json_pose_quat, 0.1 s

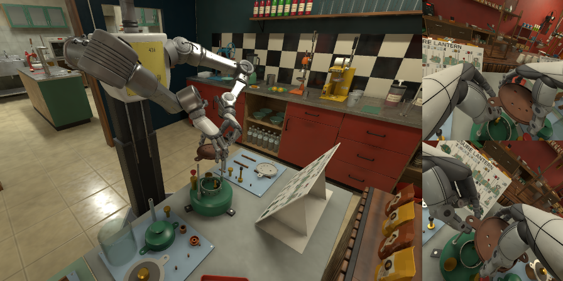R 513 14 266, -5 0 -100, 100 1 -5, 104, tips 10 -3 135, 32 116 130, 3 121 128, -25 116 126. L 523 77 277, 1 -76 -64, -100 -1 0, 13, tips 15 -31 134, 16 -70 136, 7 -48 68, -11 -46 60. Base. Camera 980 -506 700, -59 65 -48, 74 67 0
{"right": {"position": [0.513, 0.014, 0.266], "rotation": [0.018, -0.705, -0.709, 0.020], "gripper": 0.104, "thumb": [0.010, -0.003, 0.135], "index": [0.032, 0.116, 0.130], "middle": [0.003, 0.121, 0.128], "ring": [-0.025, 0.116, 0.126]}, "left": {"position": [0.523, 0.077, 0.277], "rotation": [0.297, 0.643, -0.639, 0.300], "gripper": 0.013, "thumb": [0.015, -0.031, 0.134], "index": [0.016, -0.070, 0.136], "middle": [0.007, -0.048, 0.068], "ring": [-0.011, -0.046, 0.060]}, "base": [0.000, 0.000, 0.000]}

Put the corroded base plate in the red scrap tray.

{"right": {"gripper": 0.090, "thumb": [0.012, 0.011, 0.137], "index": [0.032, 0.112, 0.131], "middle": [0.002, 0.116, 0.129], "ring": [-0.023, 0.112, 0.127]}, "left": {"position": [0.523, 0.077, 0.278], "gripper": 0.025, "thumb": [0.013, -0.021, 0.134], "index": [0.016, -0.080, 0.135], "middle": [0.007, -0.047, 0.076], "ring": [-0.011, -0.045, 0.066]}, "base": [0.000, 0.000, 0.001]}
